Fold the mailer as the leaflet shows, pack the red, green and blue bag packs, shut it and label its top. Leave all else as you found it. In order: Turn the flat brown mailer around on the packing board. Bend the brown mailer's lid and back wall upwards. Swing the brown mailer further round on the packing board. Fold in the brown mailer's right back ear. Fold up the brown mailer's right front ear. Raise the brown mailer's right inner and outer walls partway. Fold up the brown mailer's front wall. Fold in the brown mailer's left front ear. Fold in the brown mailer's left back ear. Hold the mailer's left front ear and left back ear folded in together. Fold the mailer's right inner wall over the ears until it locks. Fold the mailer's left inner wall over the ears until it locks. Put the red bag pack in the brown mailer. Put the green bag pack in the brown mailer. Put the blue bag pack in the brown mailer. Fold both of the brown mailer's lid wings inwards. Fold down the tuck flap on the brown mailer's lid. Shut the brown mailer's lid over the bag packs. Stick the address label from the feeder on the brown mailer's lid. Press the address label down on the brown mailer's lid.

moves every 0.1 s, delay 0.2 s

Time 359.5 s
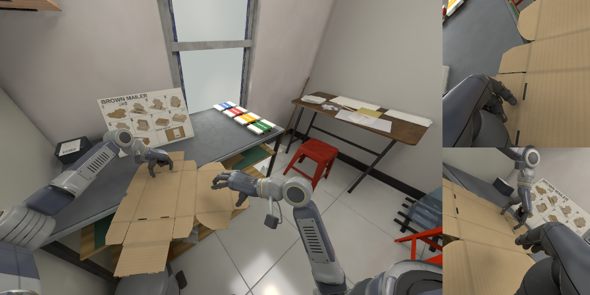C538 R506612327454586523423449539093t515492624i521599626m504601626r487602622l472601604e571634254 L433625367496600496425494435042t515492624i515413626m506456574r490460566l479461560e392582281

R515497491508499516500 L498503497505500495500i500503500
R515497491508498516500 L499501497505500495500t500498500i500501500
R514497491507498515500 L498501497505500494500t499500500
R514498492507498515500 L499502499504500495500t500501500
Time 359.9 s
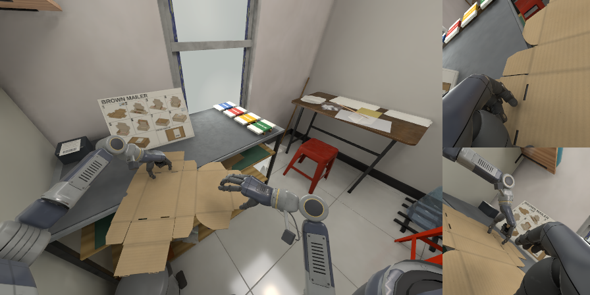C538 R512610323435569531438428530093t515492624i521599626m504601626r487602622l472601604e550637241 L433625367505600504425506435040t515492624i515416626m506456574r490460566l479461560e390588276

R514499492507498516500 L500503499t500501500
R511507495506499513500 Li500499500
R504518499504499508500
R495520505502499504500
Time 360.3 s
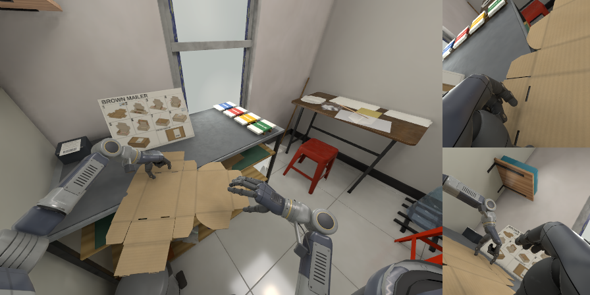C538 R517610321421549537455413521093t515492624i521599626m504601626r487602622l472601604e538635237 L433625367509599507425511435041t515492624i515415626m506456574r490460566l479461560e390590274

R488517513
R486511515 Lt500500501
R487506513
R491497509
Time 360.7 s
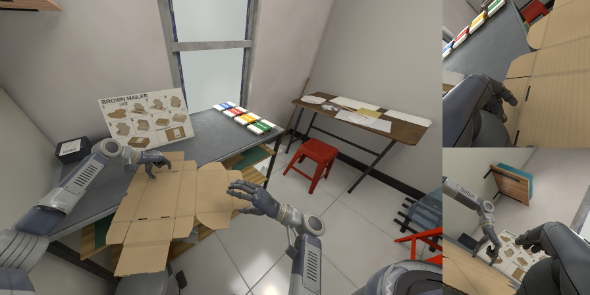C538 R513617325419546536458411519094t517491624i521599626m504601626r487602622l472601604e539635237 L433625367509599507425511435041t515492624i515415626m506456574r490460566l479461560e390590274

R495489505t494506501
R495480502t492510502
R494473501t490513503
R493469500t489516504
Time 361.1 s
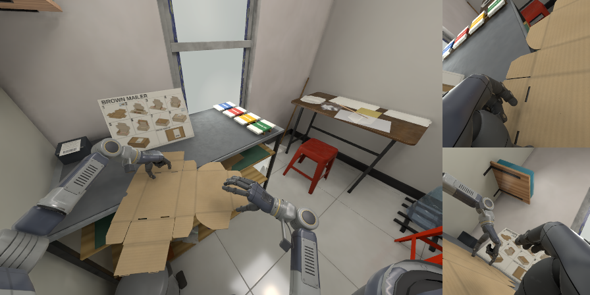C538 R511613327419547536458412520096t521483621i521599626m504601626r487602622l472601604e543636238 L433624367508599507425511435041t515492625i515415626m506456574r490460566l479461560e389590275

R491468500t489517504
R490472500t490517504 Lt501500500
R490478500t492517503
R494486499
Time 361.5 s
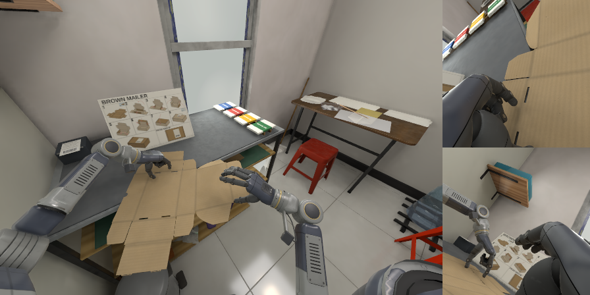C538 R508600327420547536457412520092t512493624i521599626m504601626r487602622l472601604e550637241 L433624367508599507425511435041t514491625i515415626m506456574r490460566l479461560e390589275

R497493499t500508501
Rt503505501 Lt502501500
Rt504504501
Rt505503501
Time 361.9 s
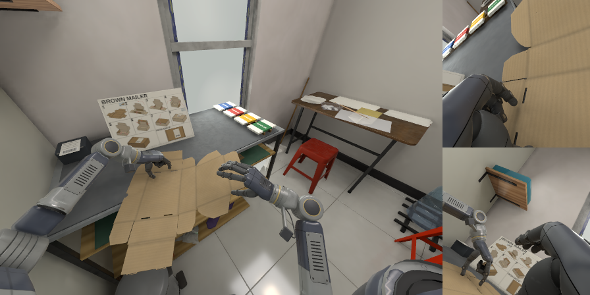C538 R506597327419547537458411519087t508498625i521599626m504601626r487602622l472601604e553637242 L432624367508599507425511435041t514492625i515415626m506456574r490460566l479461560e389589275

R502503498499500498500t505502501 Lt503501500
R506507498497500494500t505502501
R508514499495500489500t504500500e516500505
R508521501493500485500t502496499 Lt503501500
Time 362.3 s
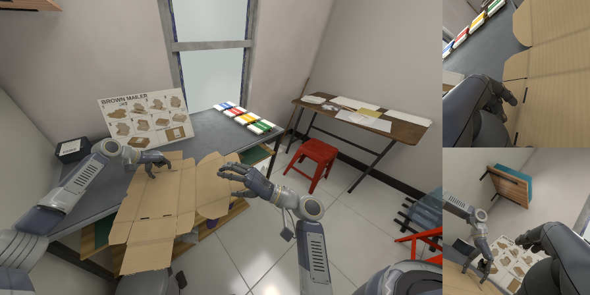C538 R508598327421551536454414521087t514499626i521599626m504601626r487602622l472601604e554637242 L433624367508599507425511435041t515492624i515415626m506456574r490460566l479461560e390589274

R504526503492500483500t500494499
R499528505493500482500
R497526505493500484500
R497521504494500487500
